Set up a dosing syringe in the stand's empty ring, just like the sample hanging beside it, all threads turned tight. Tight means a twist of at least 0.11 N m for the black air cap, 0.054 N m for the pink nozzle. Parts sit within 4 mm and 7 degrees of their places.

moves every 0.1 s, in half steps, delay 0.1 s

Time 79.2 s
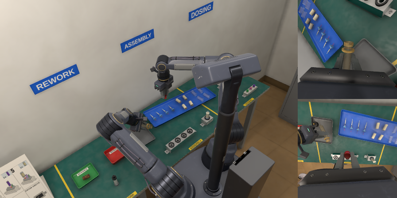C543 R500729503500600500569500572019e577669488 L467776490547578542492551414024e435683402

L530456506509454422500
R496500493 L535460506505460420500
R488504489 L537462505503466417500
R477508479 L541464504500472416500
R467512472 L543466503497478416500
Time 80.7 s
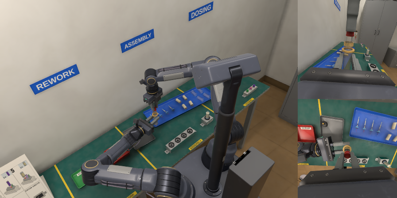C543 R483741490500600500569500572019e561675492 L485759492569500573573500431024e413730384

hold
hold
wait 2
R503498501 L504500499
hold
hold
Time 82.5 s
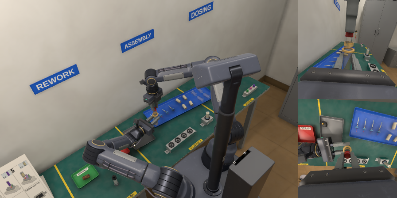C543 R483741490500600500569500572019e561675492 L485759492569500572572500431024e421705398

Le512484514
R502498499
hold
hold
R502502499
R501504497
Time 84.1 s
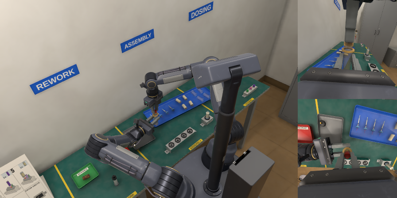C543 R483747490501600499569500572019e560676493 L485759492569500573573500431024e422703400

hold
R502498499
R502496499500500500515
hold
R501496497
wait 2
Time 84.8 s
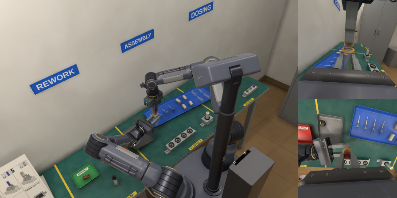C543 R483746490501600499569500572034e560676493 L486759492569500572572500431024e422703400

hold
R502498499
R502494499
R502490499
R503482501
R506478506
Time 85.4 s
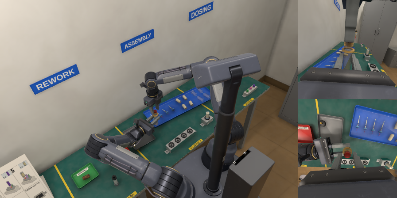C543 R483745490501600499569500572034e561676493 L486759492569500572572500431024e422703400

R515478519
R527484537500502500500
R542492561500504500500 L502498499506500506500
R553502577500506500500 L502498499510500512500
R561510589500506500500 L502498499519500521500
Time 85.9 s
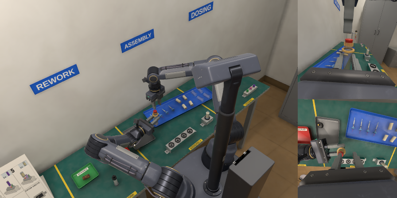C543 R491742502501600499571500570034e568675493 L485759492569500572572505431024e422703400

R562512593500506500500 L502498499530502531500
R564514597502506499500e542518516 L501500497538502540500
R564516597503506501500e537522516 L501500497544500545500
R562522591501506502500 L501498497545500547500
R561532589500508500500 L501496497546500548500
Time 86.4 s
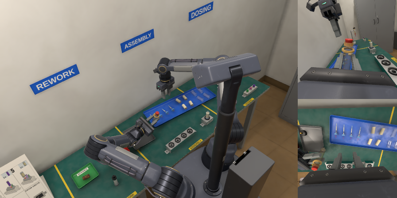C543 R507746526500600499575500566034e579679496 L486759492569500572562551440024e421705398

R554548582500508500500 L502496499544500548500
R551562577502506499500 L502498499546500548500
R546572570502506499500 L501498497546502548500
R545582568500506500500 L501498497546502548500
R540584560501506502500 L501498497540502543500
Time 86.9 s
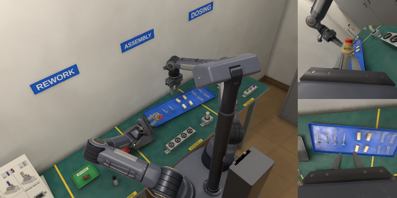C543 R518760544501600499578500562034e583688503 L486759492570501572535587466024e419707396

R538588554501506502500 L501500497536500536500
R529580541503506501500e505552526 L501498497525500527500
R518572527e501550523 L501498497517500518500
R512554514502504499500 L501498497508500509500
R505538504
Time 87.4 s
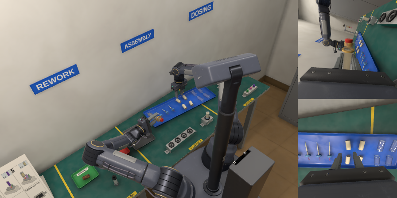C543 R526782556500600499581500558034e584700508 L486759492569501572510599488024e418709395

R502518499
hold
hold
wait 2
R498498497 L499498498
hold
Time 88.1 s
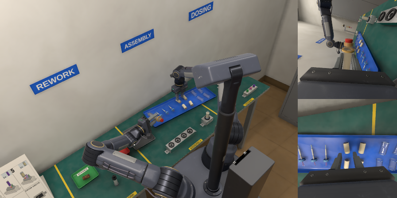C543 R526785556500600500581500558034e584701509 L485759492569501572510599488024e418709395

hold
L501498497
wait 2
R501504497
R501512497
R501524497
R502532499501500502500
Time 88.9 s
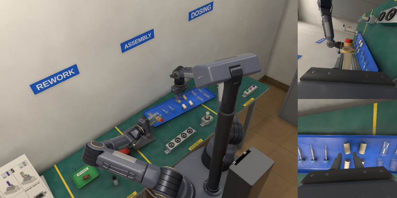C543 R526787556500600500581500558034e583703509 L485759492569501572510599488024e418709395

R502532499
R503528498
R501520497
R501514497
hold
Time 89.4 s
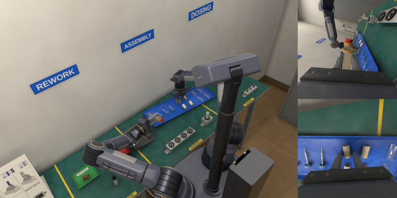C543 R526794556500600500581500558034e583706510 L485759492569501572510599488024e418709395

hold
hold
R501498497500502500478
hold
R501498497500500500500
hold
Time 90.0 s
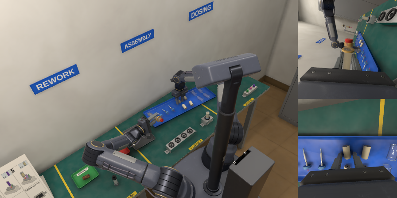C543 R526795556500600500582500557022e583706510 L485759492569501572510599488024e418709395

hold
hold
R500498500
hold
hold
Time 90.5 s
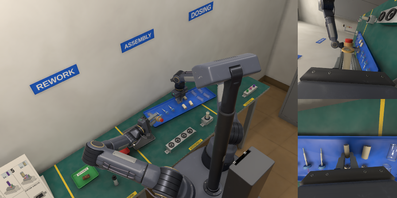C543 R526795556500600500582500558014e583706510 L485759492569501572510599488024e418709395

R501498497
hold
R501490497
R501478497
R500458493
R499440484500498500500
R498428468497496499500
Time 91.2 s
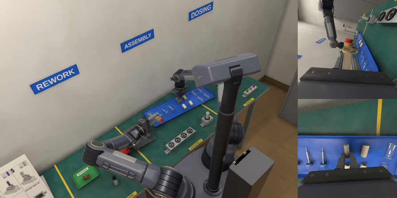C543 R526789555500600500582500558014e584701509 L485759492569501572510599488024e418709395

R495424446496496498500
R493428421495494496500e516448473
R492438400494492494500
R491446388494492494500
R490450387494492494500
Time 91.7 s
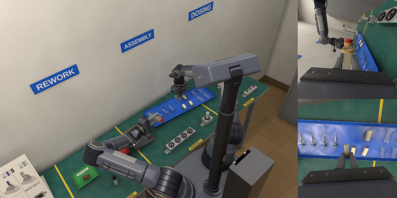C543 R525772538503600497578500562014e588687501 L485759492570501572510599488024e418709395

R489452382492492496500
R488452381492492496500
R489456382495492496500
R490462380495492496500
R488470381494492494500
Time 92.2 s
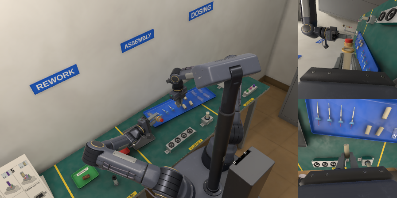C543 R522760505507599492574500568014e589674491 L485759492570501572510599488024e418709395

R486476377494492494500
R477482386495494496500e477488494
R463488393496496498500e462498504
R448492410e444506513
R437496429497498499500
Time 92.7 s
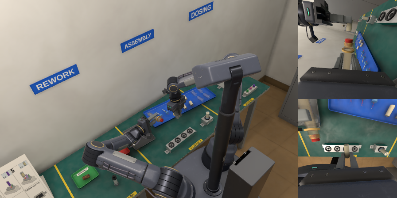C543 R514756477511599490570499571014e580671489 L485759492569501572510599488024e418709395

R438498453
R448502472
R463502488
R480502499
R493500504
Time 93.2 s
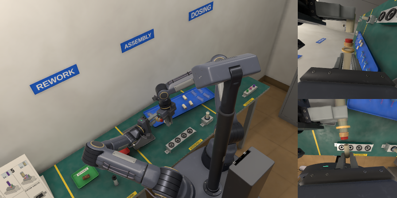C543 R502756471511599489570500572014e568674492 L485759492569501572510599488024e418709395

R499500503
hold
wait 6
R503500501
R501500502
R498500504
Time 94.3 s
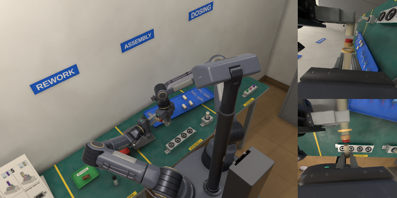C543 R502756472511599489570500572014e568674492 L485759492569501572510599488024e418709395

R496500505
R491502508
R488502510
R486504514
R482504517
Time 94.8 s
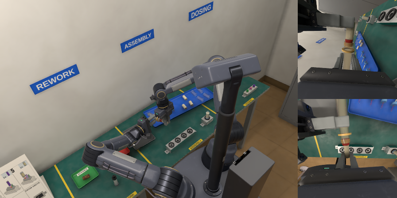C543 R500757474512599489570500572014e566676494 L485759492569501572510599488024e418709395

R482504519
R482504519
R485502517
R487502513
R493500507
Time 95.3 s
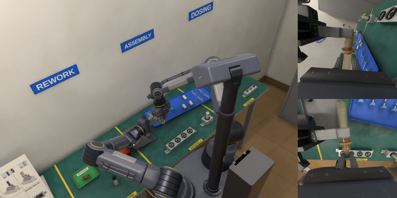C543 R495758478512599488570500572014e563678495 L485759492569501572510599488024e418709395

hold
hold
R500498500501500502522
hold
hold
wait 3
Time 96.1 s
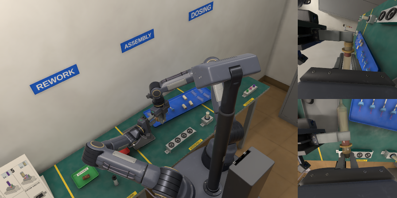C543 R495758479511599489570500572024e563679495 L485759492569501572510599488024e418709395

hold
hold
hold
R503494498
R505490497
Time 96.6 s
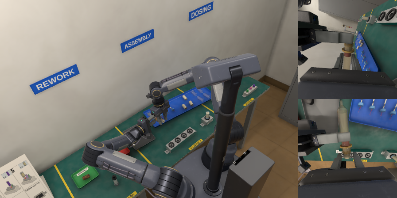C543 R495758479511599489570500572036e563678495 L485759492569501572510599488024e418709395

R509482492
R512476492
R517474508500502500500
R522478529501504502500
R526486557503508501500
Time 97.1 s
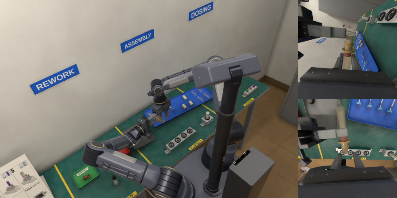C543 R498753480511599489571501571036e567675493 L485759492569501572510599488024e418709395

R530494581504510502500
R533504601505514504500
R534510609506516506500
R532522611508516504500
R532534606508516504500
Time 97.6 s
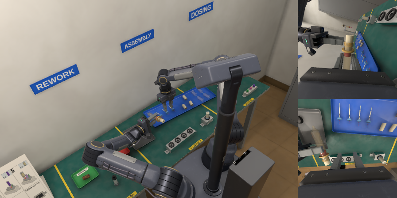C543 R505754505506600492579500562036e576677495 L485759492569501572510599488024e418709395

R530552603508516504500e519536528
R528564597509516506500
R525578584508516504500
R521582572508516504500
R516582557507512503500
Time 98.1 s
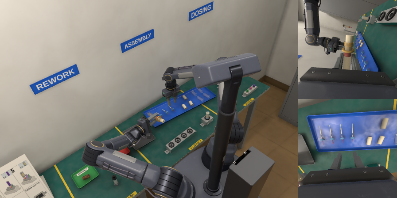C543 R512772529502600497587500550036e580687502 L485759492569501572510599488024e418709395

R511570538507508503500
R506558520504506502500
R503538508
R500518500
hold
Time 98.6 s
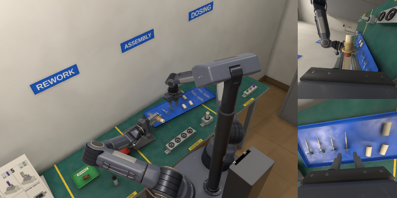C543 R514785535500600500589500546036e579693506 L485759492569501572510599488024e418709395

hold
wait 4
R499496498
hold
hold
hold
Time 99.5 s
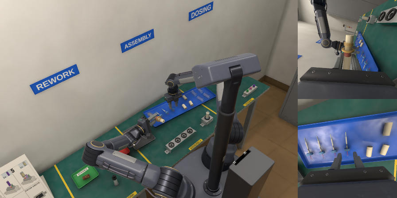C543 R513784535500600500589500546036e579693506 L485759492569501572510599488024e418709395

R501506497
R501514497
R501526497
R501532497500502500500
R501534497
R501530497
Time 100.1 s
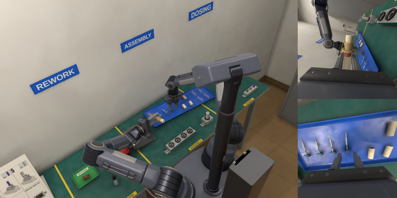C543 R513790535500600500589500545036e577696507 L485759492569501572510599488024e418709395

R502522499e498520508
R501514497
hold
hold
R502498499
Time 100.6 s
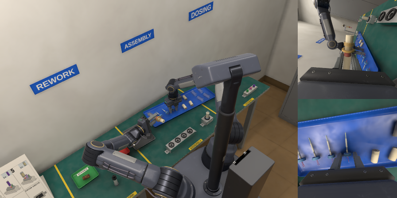C543 R513795534500600500589500545036e577699508 L485759492569501572510599488024e418709395

R502498499500500500480
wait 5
R501498497500500500493
R502498499500500500504
hold
hold
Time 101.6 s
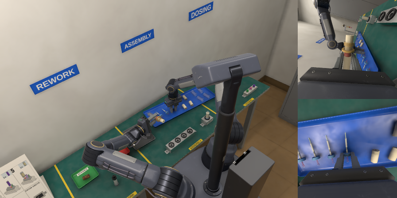C543 R513795535500600500589500545021e577699508 L485759492569501572510599488024e418709395

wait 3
R499484498
R499468496
R502444492503498501500
R505426482500494500500
R507408467500492500500
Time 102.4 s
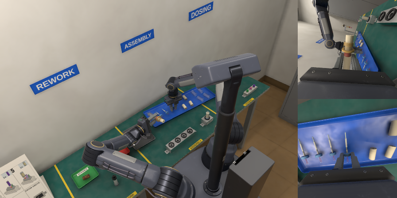C543 R513787534500600501589500546021e579693505 L485759492570501572510599488024e418709395

R510400450499490498500
R515406432499488498500
R518416419500486500500e536442452
R524432405500484500500
R524446395497484499500
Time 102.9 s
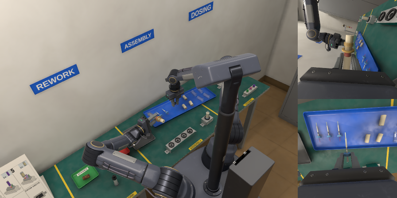C543 R517763516500600501582500557021e588676493 L485759492570501572510599488024e418709395

R525462390497484499500
R527474384499486498500
R528482379500486500500
R525484378498486501500
R510486385497486499500
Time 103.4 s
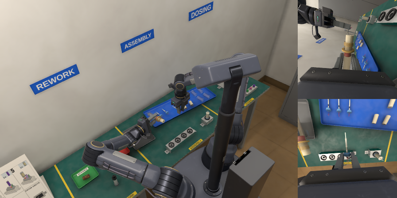C543 R523756489500600501575499566021e594663476 L485759492570501572510599488024e418709395

R492488393497488499500
R465494408498492501500
R450496428500496500500
R445500450
R451500470500498500500
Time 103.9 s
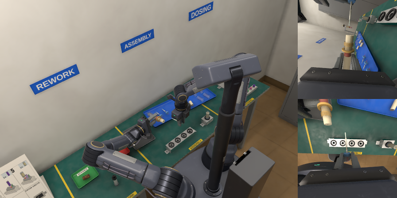C543 R516754465501600500570499572021e585662478 L485759492569501572510599488024e418709395

R468502488
R484500498
R494500502
hold
hold
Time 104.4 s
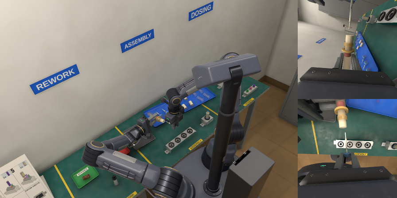C543 R511755464501600500569499572021e580664482 L485759492569501572510599488024e418709395

hold
hold
hold
R503500498
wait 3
R501498502
R498500504498500501500
R496500505497500499500
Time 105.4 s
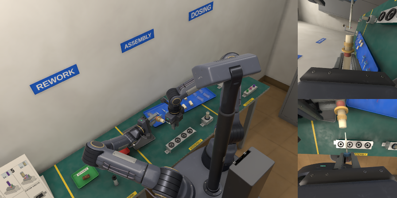C543 R511755465500600500569500572021e580664482 L485759492569501572510599488024e418709395

R492502506
R488502510
R484504515e484516523
R480504520
R477504523
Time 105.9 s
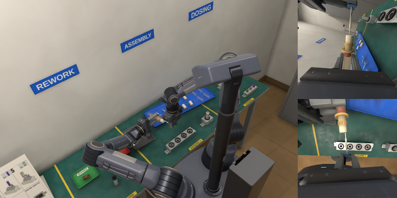C543 R508756467501600499569500572021e577667486 L485759492569501572510599488024e418709395

R475504524
R474504522
R475504524
R475504524
R473504525
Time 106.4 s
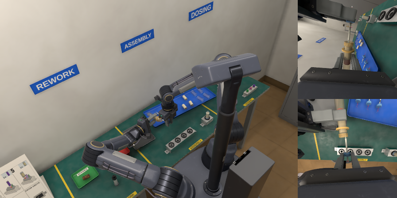C543 R501757474502600498569500572021e572671490 L485759492569501572510599488024e418709395

R473504525
R473506525
R475504524
R479504519
R484502515
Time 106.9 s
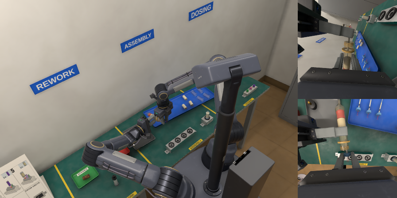C543 R496758479502600498569500572021e568674493 L485759492569502573510599488024e418709395

R489500509501500502500
R493500507
hold
hold
R503496498 L505496497
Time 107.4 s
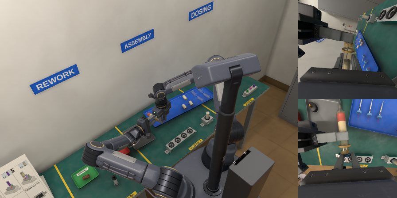C543 R494759480502600498569500572021e567675493 L484759492569502573510599488024e418709395

R510494493 L502498499
R521492481 L494500506
R533492471 L487502513
R541490461 L481504518
R549488458 L477504520
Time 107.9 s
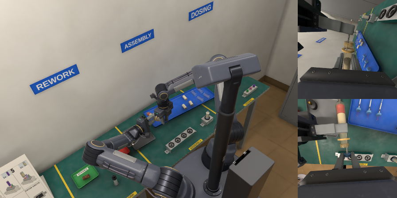C543 R499758476501600499569500572021e572671490 L483759494570501572510599488024e419709396

R557488467 L477504520
R563490483 L475504517499500503500
R568494508499504498500 L467502505496502505500
R566498535499506498500 L457498490493502507500
R552504564497510499500e553500489 L447496470491504511500
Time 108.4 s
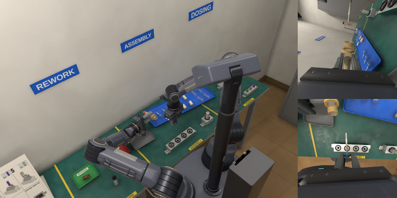C543 R514755473501600499571500571021e586665481 L475760498570504571508599486024e420706398

R536510587499512498500e533516510 L436494458487506516500
R513516607499516498500 L429492446483510518500
R497520615499516498500 L427490440483510518500
R486524617499516498500 L426492439483510518500
R483526616501518497500 L426492439482510519500
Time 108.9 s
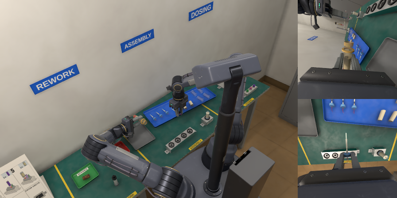C543 R519759498502600496579501562021e589672489 L458759486573523565493596474024e424691390

R483536612501518497500 L428490438482510519500
R484546606499516498500 L427490436482510519500
R486562595499514498500 L426492439482510519500
R486574588500514500500 L425490437482510519500
R489582570500512500500 L425490437483510518500
